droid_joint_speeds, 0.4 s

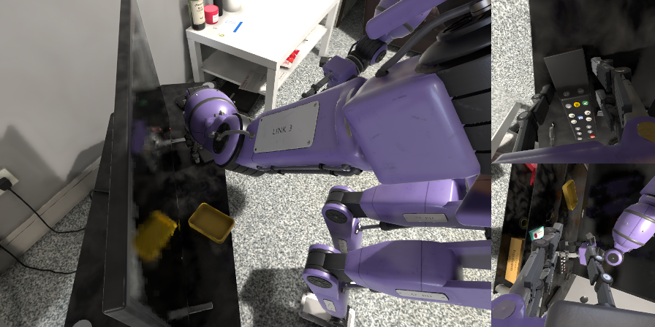R joints 1 86 -38 116 30 28 -72, 311 -238 221, 47 77 -44, 43 25 87, 46. L joints 75 5 -47 40 33 -61 9, 604 -113 26, 12 -9 -99, 61 79 0, 68. Torso joints 353. Camera 213 422 801, 24 -55 -80, -91 -41 1

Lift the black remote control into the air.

[0.00, 0.00, 0.00, 0.00, 0.00, 0.00, 0.00, 0.64, 0.00, 0.00, 0.00, 0.00, 0.00, 0.00, 0.00, 0.78, 0.000]
